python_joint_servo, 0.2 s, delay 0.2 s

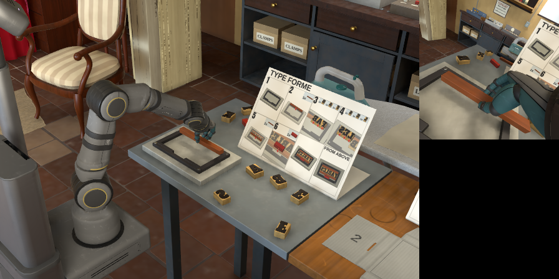R joints 24 9 19 115 41 25 -30, 516 41 80, 0 35 -94, 100 -2 0, 15, tips 13 25 104, 17 53 105, 3 53 105. Torso joints 480. Base. Camera -529 -1072 1044, 59 61 -53, 72 -70 0
arm.servo_j([0.417, 0.159, 0.337, 2.000, 0.714, 0.444, -0.532])
arm.gripper.move(0.015)
arm.move_thumb(0.013, 0.025, 0.104)
arm.move_index(0.017, 0.053, 0.105)
arm.move_middle(0.003, 0.053, 0.105)
torso.move(0.480)
base.move(0.000, 0.000, 0.000)

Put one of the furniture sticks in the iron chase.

arm.servo_j([0.356, 0.203, 0.368, 2.017, 0.707, 0.345, -0.492])
arm.gripper.move(0.001)
arm.move_thumb(0.015, 0.038, 0.100)
arm.move_index(0.017, 0.044, 0.102)
arm.move_middle(0.004, 0.050, 0.104)
